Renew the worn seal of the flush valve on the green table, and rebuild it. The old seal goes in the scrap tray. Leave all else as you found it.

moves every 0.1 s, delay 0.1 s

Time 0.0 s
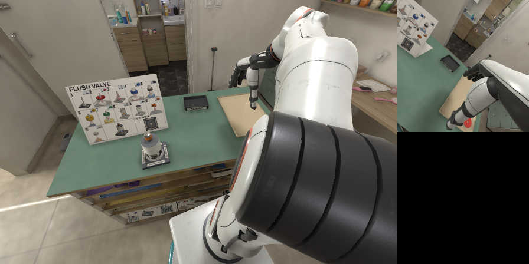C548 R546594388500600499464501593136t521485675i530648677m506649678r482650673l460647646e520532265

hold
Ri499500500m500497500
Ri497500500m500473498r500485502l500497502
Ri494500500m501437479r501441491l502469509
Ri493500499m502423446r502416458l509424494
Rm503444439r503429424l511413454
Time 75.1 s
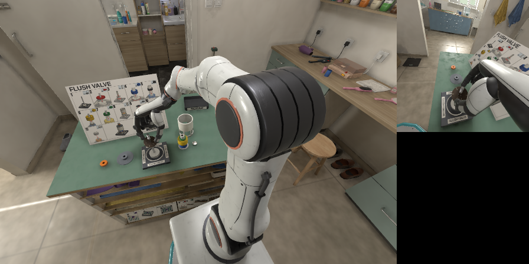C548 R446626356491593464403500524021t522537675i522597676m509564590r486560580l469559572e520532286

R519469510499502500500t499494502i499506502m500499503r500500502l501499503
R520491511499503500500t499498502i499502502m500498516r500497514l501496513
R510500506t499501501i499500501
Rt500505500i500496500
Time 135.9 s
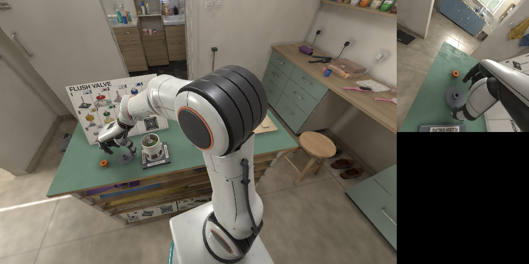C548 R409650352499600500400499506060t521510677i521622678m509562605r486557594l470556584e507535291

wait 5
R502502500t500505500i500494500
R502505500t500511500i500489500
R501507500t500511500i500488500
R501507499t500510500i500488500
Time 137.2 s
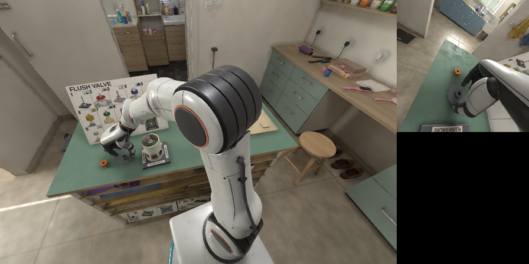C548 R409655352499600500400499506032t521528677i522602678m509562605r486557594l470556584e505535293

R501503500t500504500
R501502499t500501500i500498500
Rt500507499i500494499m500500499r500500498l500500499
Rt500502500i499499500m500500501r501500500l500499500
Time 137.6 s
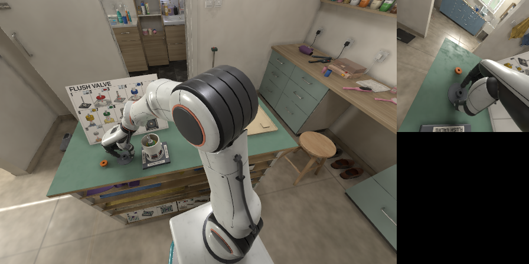C548 R409657352499600500400499506025t521533677i522598678m509562605r486557594l470556584e505536293

Rt501507499i500493499m500500499r500500499l500500499
Rt500499500i499502500m500500501r500500501l500500501
Rt500502500i500498500
R501500500t500503500i500501500
Ri500501500
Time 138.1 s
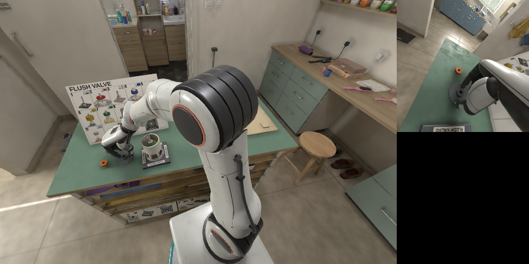C548 R409657351499600500400499506019t522538676i522595678m509562605r486557594l469556585e505536293

Rt500504500l501500500
Rt500504500
hold
Rt500503500
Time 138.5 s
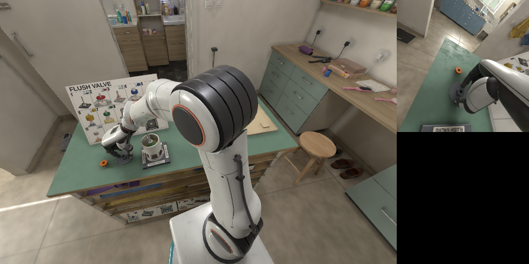C548 R409657351499600500400499506015t522542676i522596678m509562605r486557594l470556585e505536293

Rt500503500
hold
Rt500503500
Rt500504500
hold
Rt500504500
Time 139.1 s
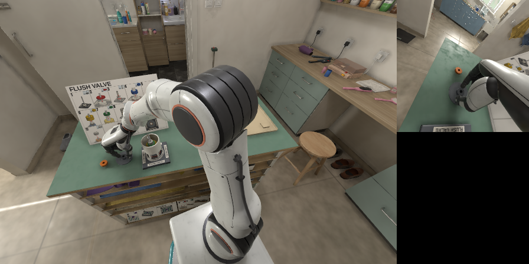C548 R409657351499600500400499506010t522547677i522596678m509562605r486557594l470556585e504536293

Rt499504500
hold
Rt500504500i500501500
Rt500501500i500498500
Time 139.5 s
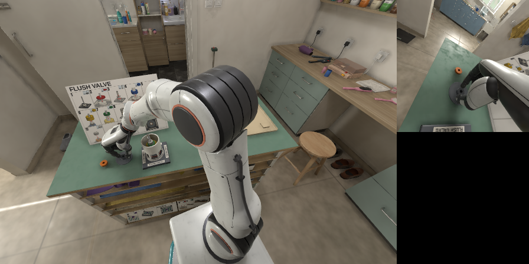C548 R409657351499600500400499506007t521550677i522597678m509562605r486557594l470556585e505536293

Rt500504499i500494499m500500498r500500498l500500498
Rt501507497i501490498m500499495r500500496l501500496
Rt501508497i501490498r500500496
R502498500t501508497i501490498m500500495r500500496l501501496
R502497499m500500495r500500496l501501496
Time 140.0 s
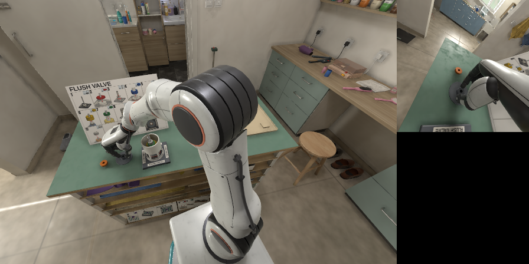C548 R409657351499600500400499506005t522551676i522595678m509561601r486557590l470556581e505536293

R501496499r500500496
R501493500t501509498m500500496r500501496l500501497
R501490500m500500496r500501496l500501497
R501485500
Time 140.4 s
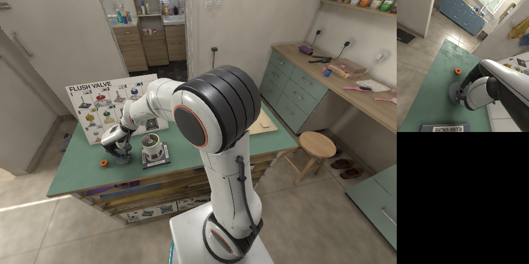C548 R410654351499600500400499506005t522551676i522594678m509562595r486557584l470557576e506535292

R501481499m500500496r499501496l500501497
R503470500
R506461500m500501497r499502498l500501498
R512453501
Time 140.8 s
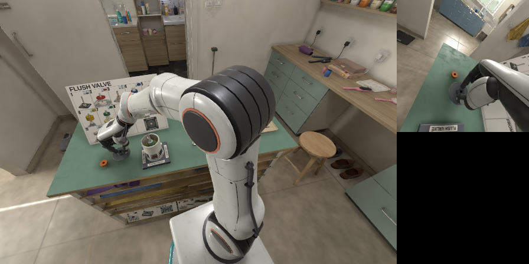C548 R410644351499600501400499506005t522551676i522594678m509562591r486558581l469558573e509534289

R518451501m500502498r500502499l500501499
R526452503
R533455504r500502499
R539461504
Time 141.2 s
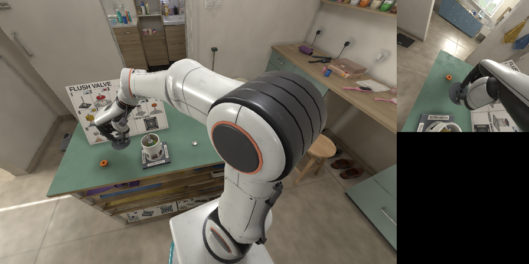C548 R418624353498600501400498506006t522551676i522594678m509564589r486560580l469560572e517532281

R543466505
R547472505
R547479505
R538494504
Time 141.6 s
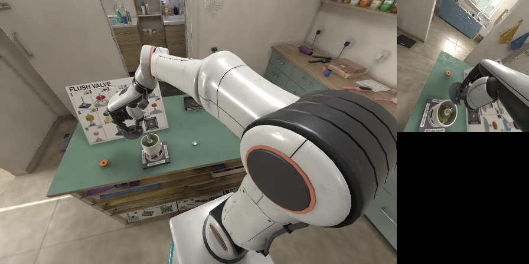C548 R437610355497600501400497506006t522551676i522594678m509564589r486561580l469560572e526531271

R525509503
R513514502
R505511501
hold
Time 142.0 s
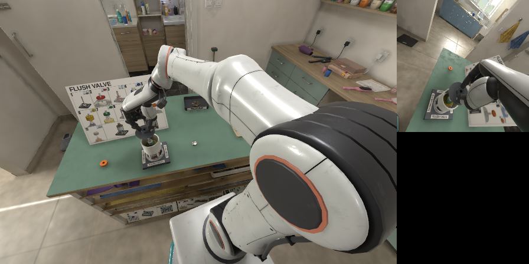C548 R446613356498600500400498506006t522551676i522594678m509564589r486561580l469560572e527531268

hold
hold
hold
hold
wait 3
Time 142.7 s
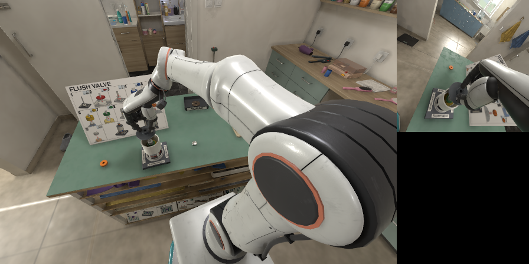C548 R446614356499600500400499506006t522551676i522594678m509564589r486561580l469560572e527531268

hold
R501501500
R503503500
R504504499
R503504499
R501504500
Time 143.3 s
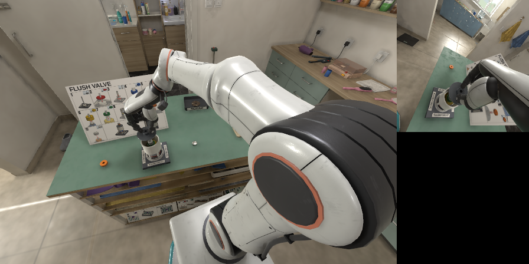C548 R447615355499600500400499506006t522551676i522594678m509564589r486561580l469560572e527531268

R501505500
R501505500
R501504500
R501504500
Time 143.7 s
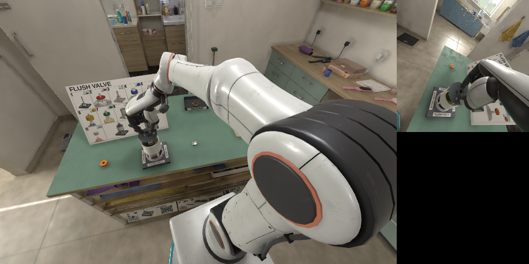C548 R447617356499600500400499506006t522551676i522594678m509564589r486561580l469560572e527531269

R501505499
R500505499
R500505500
R501504500
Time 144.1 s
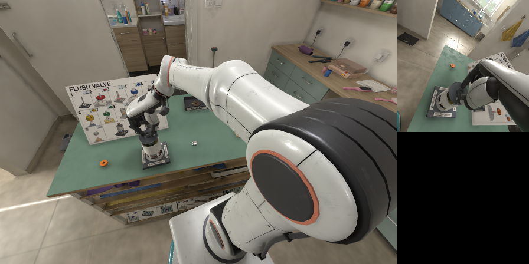C548 R447620355499600500400499506006t522551676i522594678m509564589r486561580l469560572e527531269

R501504500
R501504500
R501505500
R501505500
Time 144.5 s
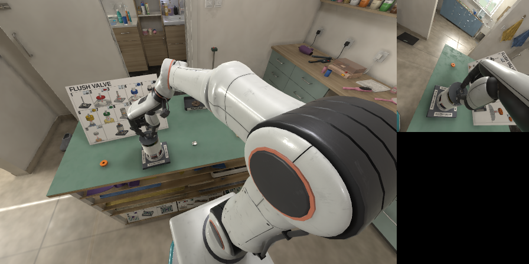C548 R447622356499600500400499506006t522551676i522594678m509564589r486561580l469560572e526531270

R501505500
R501505499
R501505499
R501504500
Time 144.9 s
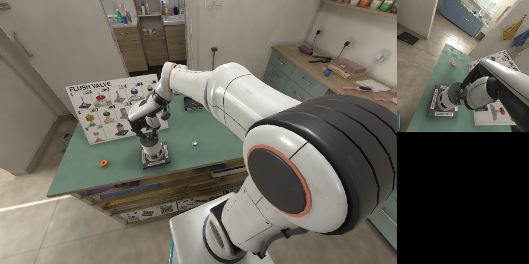C548 R447624355499600500400499506006t522551676i522594678m509564589r486561580l469560572e526531270

R501502500
hold
hold
R500499500t500507498i501492498
Rt500503499i501497499
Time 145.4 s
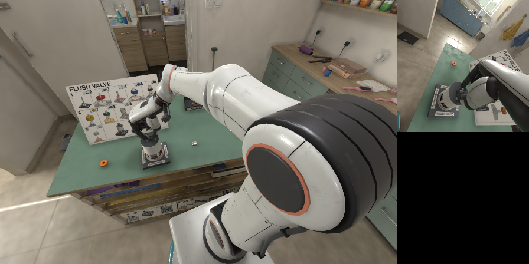C548 R447626355499600500400499506006t522551676i522594678m509564589r486561580l469560572e526531270

R501499500t500499500i500501500
R501497500t500499500
R501492500t500498500i500502500
R501485499t500498500i500502500
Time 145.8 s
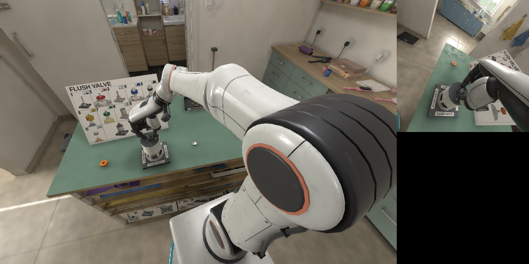C548 R447625356499600500400499506009t521549677i522596678m509564589r486561580l469560572e526531270

R501475499t500495500i500505500m500500501r500500501l500500501
R498469499t500484500i500510500m500499508r500500504l500500504
R482475496t500481500i500512500m500497510r500498505l501497507
R465486492i500507500m500498511r500497509l501496508
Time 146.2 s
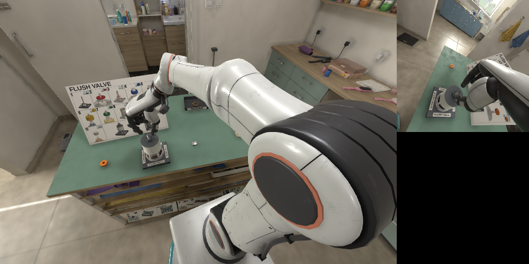C548 R447616355499600501400499506017t521543677i522601678m509563591r486561581l468560574e527531268

R455502490i500501500m500500508r500498506l501497506
R452512490i500497500m499501506r500501505l500500502
R452519490i500496500r500500503l501500502
R453521490m500500502r500500503l501500502
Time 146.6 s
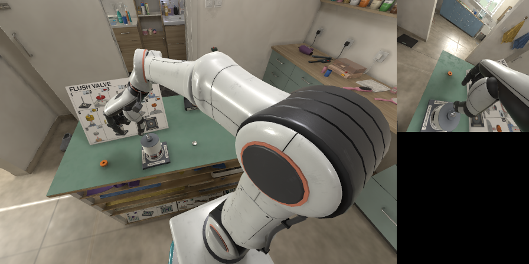C548 R429615352500600500400500506034t521529677i522607678m509562603r486558589l469556582e524531274

R454523490
R455524490r500499502l501500502
R456527490
R458530490500500502500
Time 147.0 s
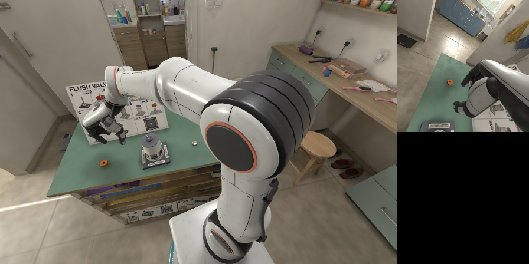C548 R408625348501600500400501506033t521528677i522605678m509562605r486558593l470556584e514532283

R462534491
R467536492
R476534494
R486530497
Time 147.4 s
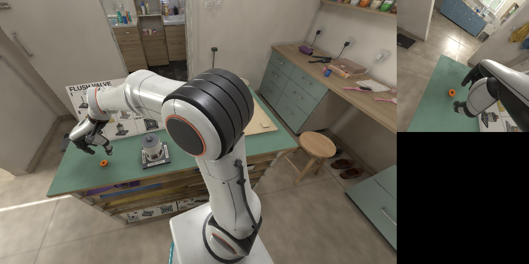C548 R391640344501600499400501505033t521528677i522605678m509562605r486557593l470556585e501536290

R494521499
R499513499501500501500
R501506499
R502502500
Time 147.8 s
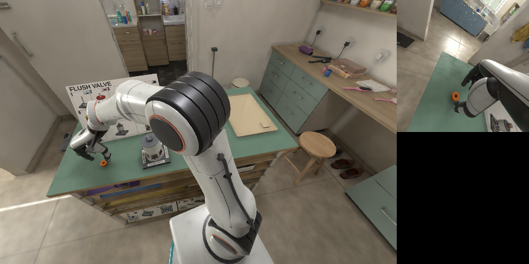C548 R387650343501600500400501505033t521528677i522605678m509562605r486557593l470556585e496538293

hold
hold
hold
hold
hold
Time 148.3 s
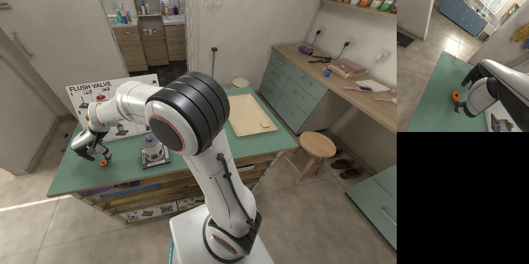C548 R387650343500600500400500506033t521528677i522605678m509562605r486557593l470556585e496538293

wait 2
R502509499t500505500i500496500
R502517499
R502517500t500505500i500496500
R502510500t500502500i500499500
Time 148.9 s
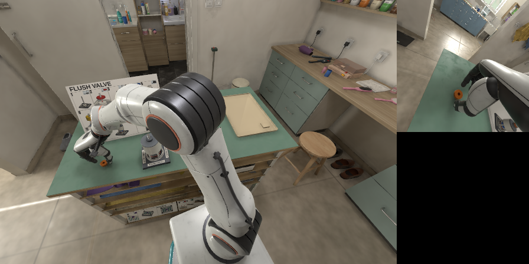C548 R387655343500600500400500505028t521532677i522601678m509562605r486557593l470556585e494539294

R503505499t500505499i500495499m500500498r500500498l500500498
R502501499t500500499i499500500m500500501r500500501l500499500
Rt500503499i500496499m500500499r500500499l500500499
Rt500498501i500500501m500500502r500500501l500500501
Rt500501500i500498500m499500500
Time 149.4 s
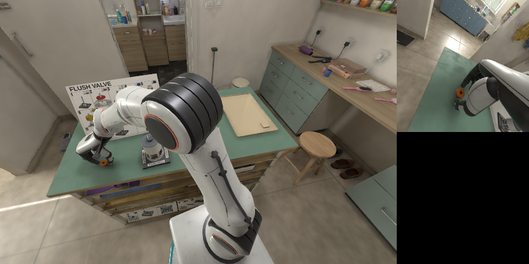C548 R387658343500600500400500506023t522536676i522599677m509561604r486557593l470555584e494540295

R502500499t500501501i500498501m500500501
Rt500504500i500495500
R502500499
Rt500504500i500494500
Rt500504500i500495500
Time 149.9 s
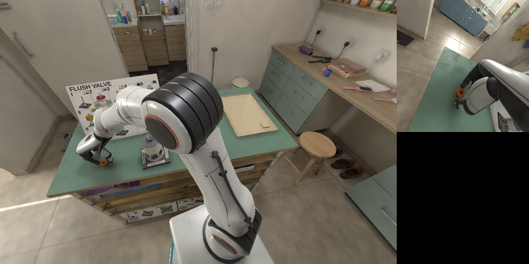C548 R388658343500600500400500506019t522538676i522596678m509561605r486557593l470556585e494539295

Ri500494500
Rt500504500i500493499
Ri500493499
Rt500503499i500495499
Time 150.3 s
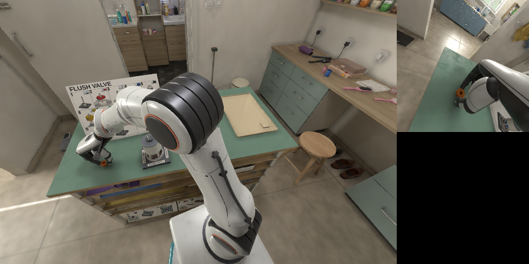C548 R388658343500600500400500506013t522541677i522591679m509561605r486557593l470556585e494539295

Rt500508497i501491497m500500497r500500497l501500497
Rt501514496i502485496m500499495r500500496l501501496
Rt501515496r500500496
Ri502486496m500500495r500500496l501501496
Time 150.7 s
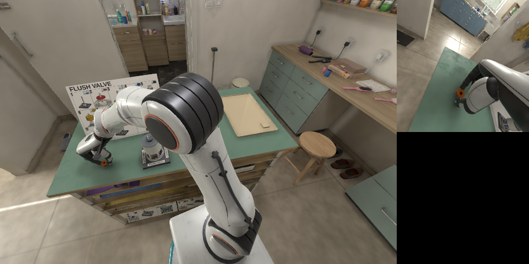C548 R388658343500600500400500506012t522542676i522589678m509561603r486557591l470556582e494539295

R501499499m500500495r500500496
R501497499r500500496l501501497
R501490500m500500496r499501496l500501497
R503482500m500500496r499501496l500501497
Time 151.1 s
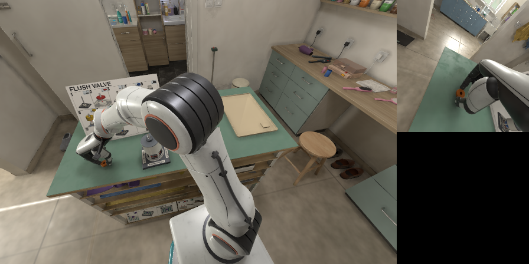C548 R388658342500600500400500506011t522542676i522589678m510561597r486557586l470557578e494539295

R513474502
R524468505m500501496r500501497l500501497
R534465508
R540465508
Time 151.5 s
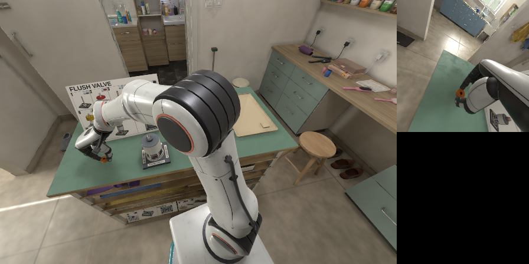C548 R393647344500600501400500506011t522542676i522589678m510561592r486558582l469558575e501536291

R543464509m499502498r499502498l500501499
R543465509
R544466509
R544467510
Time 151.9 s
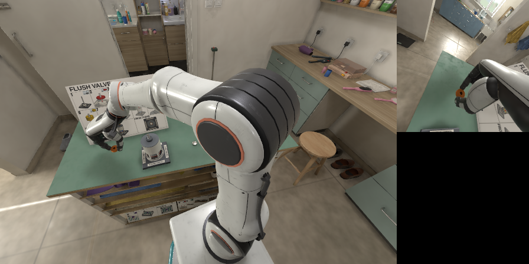C548 R410632348498600501400498506013t522542676i522589678m509564589r485560580l469560573e514532283

R545467510
R546468510
R547471510
R546476510
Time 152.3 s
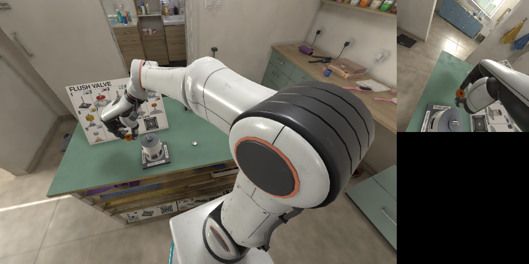C548 R429618352498600501400498506013t522542676i522589678m509564589r485560580l469560572e524531274

R538489508
R527502506
R514509503
R505509501
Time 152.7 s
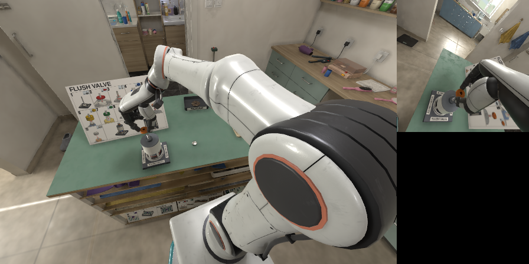C548 R445613355498600500400498506013t522542676i522589678m509564589r485560580l469560572e527531268

hold
hold
hold
R501500500
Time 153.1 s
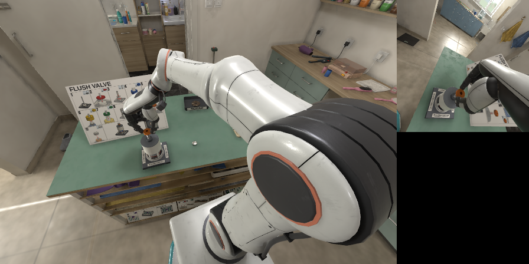C548 R446615355500600500400500506013t522542676i522589678m509564589r485560580l469560572e527531269

hold
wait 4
R500500500
R499502500
R498504500
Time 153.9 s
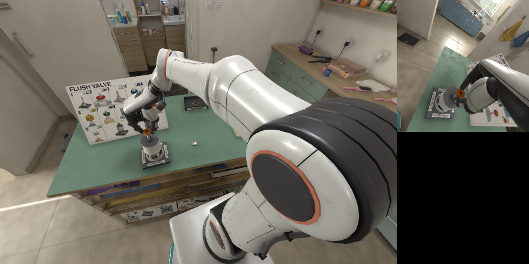C548 R446615356500600500400500506013t522542676i522589678m509564589r485560580l469560572e527531269

R499505500
R500504499
R501504499
R501503500
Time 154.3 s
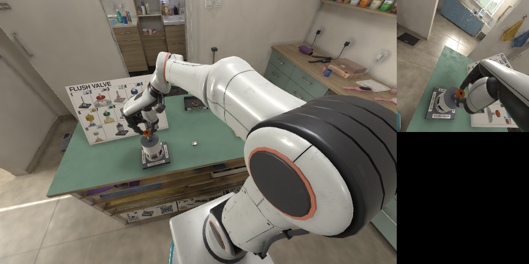C548 R445618355500600500400500506013t522542676i522589678m509564589r485560580l469560572e526531270

R501504500
R501504500
R501504500
R501504500
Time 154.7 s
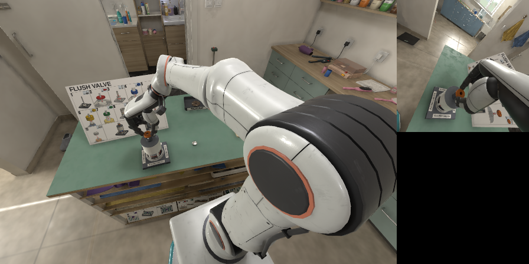C548 R445620356500600500400500506013t522542676i522589678m509564589r485560580l469560572e526531270

R501504500
R501504500
hold
hold
